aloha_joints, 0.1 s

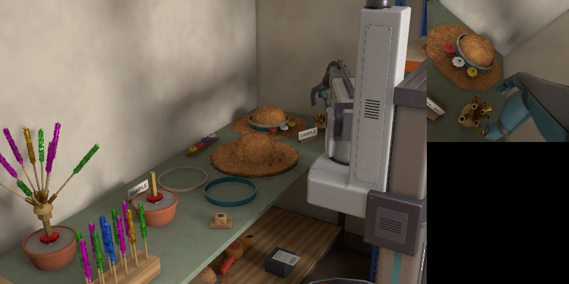R joints 63 89 173 20 -56 -50, 440 -643 894, -7 -15 -99, 92 -39 0, 72, tips 15 4 122, 24 91 122, 7 91 123, -9 31 79, -18 32 70. Torso joints 607. Base. Camera -449 1475 1696, 54 -74 -40, -82 -57 -5
[1.100, 1.552, 0.173, 0.352, -0.977, -0.872, 0.77, 0.015, 0.004, 0.122, 0.024, 0.091, 0.122, 0.007, 0.091, 0.123, -0.009, 0.031, 0.079, -0.018, 0.032, 0.070, 0.607, 0.000, 0.000, 0.000]

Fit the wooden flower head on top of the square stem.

[1.107, 1.542, 0.177, 0.348, -0.958, -0.874, 0.77, 0.015, 0.004, 0.122, 0.024, 0.091, 0.122, 0.007, 0.091, 0.123, -0.009, 0.031, 0.078, -0.018, 0.032, 0.071, 0.607, 0.000, 0.000, 0.000]
